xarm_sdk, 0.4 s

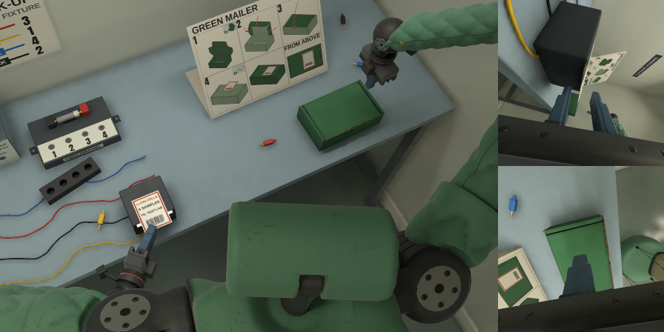R 703 -472 1028, -1 0 -100, -97 -25 1, 0. L 424 207 939, 86 -49 -14, 12 -7 99, 30. Base. Camera -82 147 2319, 42 -15 -90, -23 -97 6
right.set_servo_cartesian([703.0, -471.8, 1027.6, 179.4, 0.1, -75.5])
right.set_gripper_position(0)
left.set_servo_cartesian([424.1, 206.7, 938.5, 97.9, -0.2, 60.0])
left.set_gripper_position(231)
base.move(0.0, 0.0, 0.0)

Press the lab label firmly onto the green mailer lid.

right.set_servo_cartesian([702.9, -471.9, 1027.9, 179.4, 0.2, -75.5])
left.set_servo_cartesian([438.8, 198.6, 934.5, 98.0, -0.1, 60.1])
left.set_gripper_position(0)
